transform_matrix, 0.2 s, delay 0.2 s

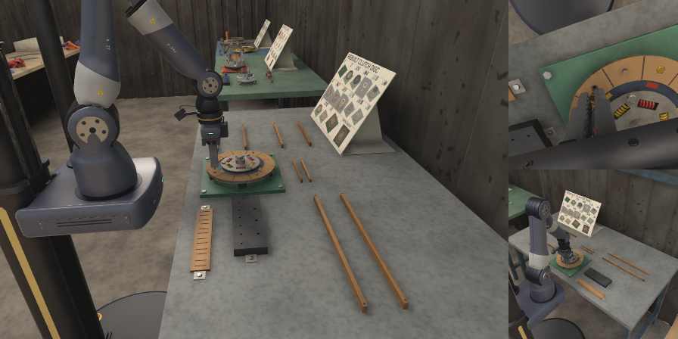R 331 75 73, 0 -1 -100, 1 100 -1, 7. Base. Camera 386 -814 498, 6 89 -46, 100 -8 -3
matrix: -1.000 0.010 0.005 0.331 0.010 1.000 -0.006 0.075 -0.005 -0.006 -1.000 0.073; gripper: 0.007
base: 0.000 0.000 0.000

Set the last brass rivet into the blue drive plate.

matrix: -1.000 0.011 0.005 0.332 0.011 1.000 0.000 0.077 -0.005 0.000 -1.000 0.067; gripper: 0.000
